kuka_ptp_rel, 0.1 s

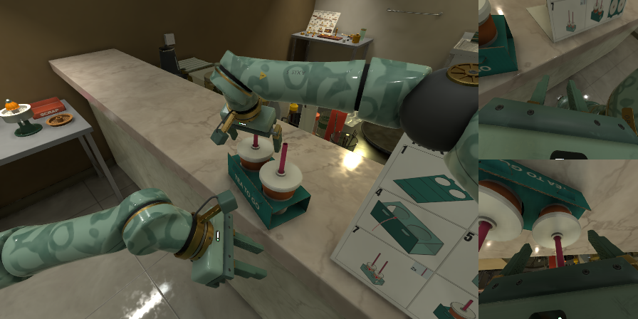R joints 103 4 -102 67 -134 102 -120, 592 -39 139, 38 -21 -90, 46 89 -1, 110. L joints 54 37 -71 129 -131 62 -22, 321 -32 63, 4 -77 -64, -100 -4 -1, 36. Torso joints 430. Base. Head 0 40. Camera 123 0 469, 77 0 -64, 0 -100 0

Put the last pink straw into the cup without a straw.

R: PTP_REL {A1 1.10, A2 0.01, A3 1.30, A4 -0.40, A5 -0.53, A6 2.12, A7 -1.92}
